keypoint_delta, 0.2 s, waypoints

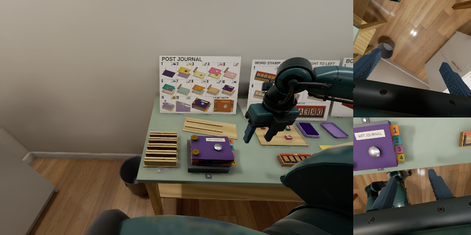R 250 353 300, 1 100 2, 100 -1 9, 58. L -414 126 64, 0 100 0, -93 0 -37, 110. Base. Head -22 42. Camera 541, 0 67 74, 100 0 0

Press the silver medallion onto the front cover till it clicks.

R540478481489500499511500501 L500500500 B500500500
